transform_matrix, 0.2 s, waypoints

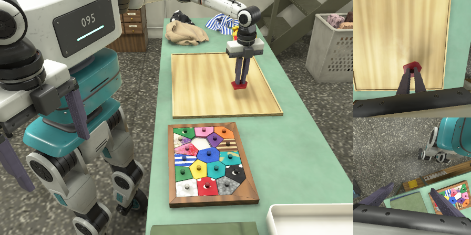R 299 -300 310, 0 0 -100, 0 100 0, 128. L 444 454 90, 1 1 -100, 80 60 1, 13. Base. Camera 662 -503 687, -36 68 -64, 89 46 -2
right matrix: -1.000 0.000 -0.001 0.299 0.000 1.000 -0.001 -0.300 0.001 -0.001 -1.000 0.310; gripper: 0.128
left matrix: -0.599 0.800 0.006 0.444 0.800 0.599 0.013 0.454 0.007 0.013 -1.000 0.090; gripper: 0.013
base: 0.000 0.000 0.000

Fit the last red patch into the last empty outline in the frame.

right matrix: -1.000 0.000 -0.001 0.300 0.000 1.000 0.000 -0.300 0.001 0.000 -1.000 0.310
left matrix: -0.829 0.559 -0.002 0.440 0.559 0.829 0.002 0.390 0.003 0.000 -1.000 0.089; gripper: 0.000
